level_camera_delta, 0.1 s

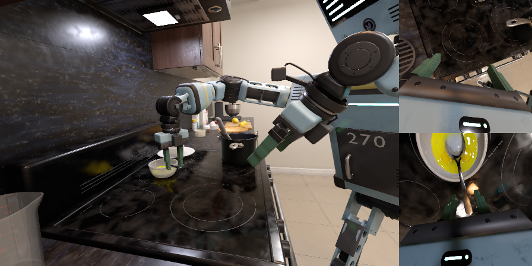R -104 235 660, 0 100 2, 80 -2 60, 39. L 140 121 386, -45 76 47, 71 -1 70, 110. Camera 304, -1 19 98, 100 5 0

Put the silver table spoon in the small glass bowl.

R500500500500500500504 L500500500
